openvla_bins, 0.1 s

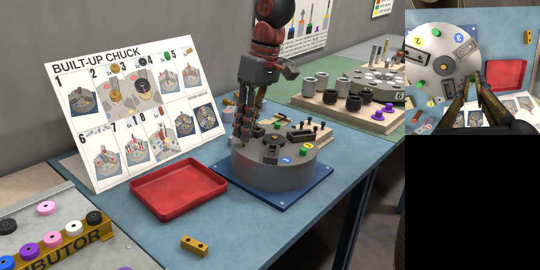R 102 -10 828, -16 90 41, -74 17 -66, 14. Camera 507, 1 -88 -47

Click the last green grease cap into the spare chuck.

128 129 129 128 128 128 13
